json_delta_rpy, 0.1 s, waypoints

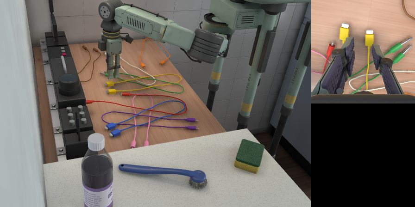R 668 -2 72, 1 0 -100, 16 -99 0, 31. Base. Camera 930 1130 714, -31 -77 -56, -94 33 7

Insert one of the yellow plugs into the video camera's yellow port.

{"arm": {"position": {"x": -8.8, "y": -14.0, "z": -1.2}, "rotation": {"roll": -0.2, "pitch": 0.4, "yaw": 0.4}}, "base": {"forward": 0.3, "left": -0.4, "turn_left": 0.0}}
